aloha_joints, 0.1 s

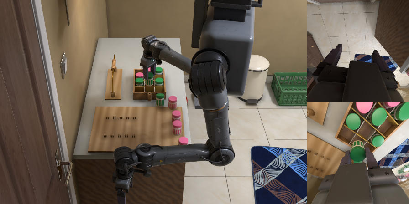R joints 4 3 31 95 2 -99 -3, 394 -469 994, 0 0 -100, -52 -85 0, 45. L joints -17 -5 17 113 7 -95 -24, 310 344 972, 0 0 -100, 0 -100 0, 94. Torso joints 670. Base. Camera -6 1328 2253, 16 -77 -62, -98 -21 1
[-0.303, -0.083, 0.292, 1.972, 0.120, -1.658, -0.423, 1.00, 0.062, 0.044, 0.549, 1.652, 0.043, -1.727, -0.047, 0.48, 0.670, 0.000, 0.000, 0.000]

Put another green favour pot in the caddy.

[-0.303, -0.083, 0.292, 1.972, 0.120, -1.659, -0.423, 1.00, 0.061, 0.042, 0.550, 1.634, 0.043, -1.708, -0.048, 0.44, 0.670, 0.000, 0.000, 0.000]
